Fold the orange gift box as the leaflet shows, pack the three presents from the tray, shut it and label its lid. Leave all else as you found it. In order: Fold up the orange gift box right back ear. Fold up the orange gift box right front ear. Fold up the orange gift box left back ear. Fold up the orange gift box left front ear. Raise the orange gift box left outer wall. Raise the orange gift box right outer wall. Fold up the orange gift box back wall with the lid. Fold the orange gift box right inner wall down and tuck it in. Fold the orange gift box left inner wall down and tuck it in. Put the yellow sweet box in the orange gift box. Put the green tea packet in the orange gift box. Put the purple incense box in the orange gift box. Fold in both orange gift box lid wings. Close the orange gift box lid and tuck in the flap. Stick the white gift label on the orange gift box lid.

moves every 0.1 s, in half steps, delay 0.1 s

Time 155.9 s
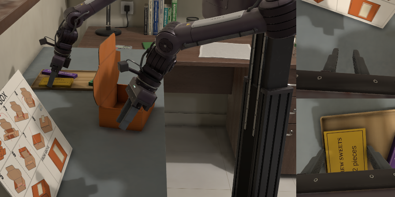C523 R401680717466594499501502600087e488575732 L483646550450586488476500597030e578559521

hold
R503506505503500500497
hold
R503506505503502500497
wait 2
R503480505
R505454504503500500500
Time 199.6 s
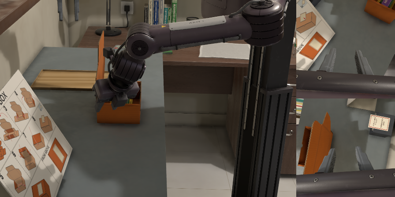C523 R433598653507590456403496475042e486533734 L472637558467577555588504547040e569564524

hold
hold
hold
L502500504
hold
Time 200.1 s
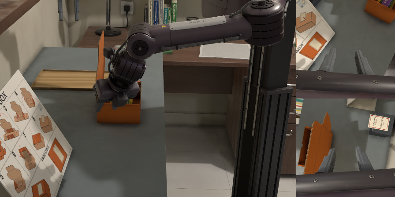C523 R433598653507590456403495476042e486533734 L472637558467577555588504547040e568565524

hold
hold
B499500499
B495501491
B486501476
B475503459
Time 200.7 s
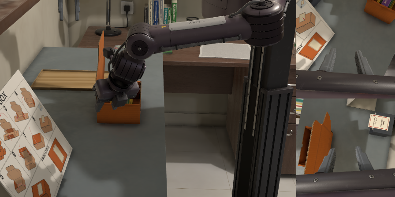C523 R434598656506590456403496477042e491533738 L471637560469577556589504545040e567565525

R511494509 B467504446
B462505437
B460505434
B461505436
B465504442
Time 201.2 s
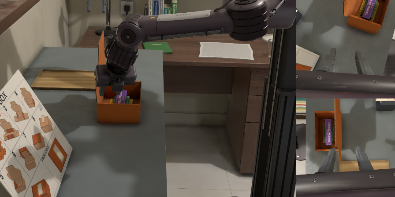C523 R459597694496589456400495500042e534533761 L474636592481577561597504524040e558565537

B472503453
B481502468
B491501484
hold
hold
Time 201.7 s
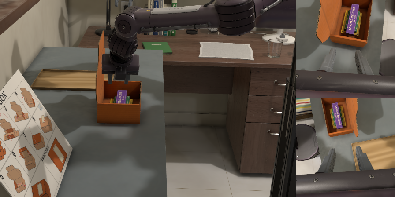C523 R476598713490589456401495513042e554533768 L477636610490577563599504512040e554565543

hold
hold
hold
hold
hold
